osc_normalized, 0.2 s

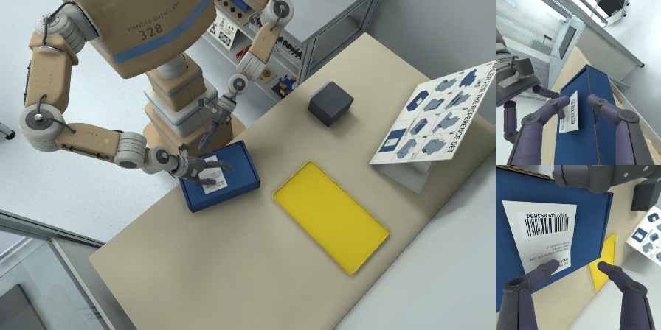R 540 -184 917, 39 53 -75, 26 72 65, 60, tips 0 -38 145, 0 38 147. L 421 -162 915, 21 -90 -38, -54 22 -81, 26, tips 0 22 146, 0 -21 147. Base. Camera 855 -338 1860, -28 24 -93, 68 74 -1

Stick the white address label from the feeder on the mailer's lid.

[-0.002, 0.002, 0.003, 0.001, -0.004, -0.013, -0.18, 0.000, 0.010, 0.005, 0.000, 0.000, 0.000, -0.054, 0.026, -0.271, -0.052, -0.119, 0.001, 0.58, 0.000, 0.000, 0.000, 0.000, 0.000, 0.000, 0.000, 0.000, 0.000]
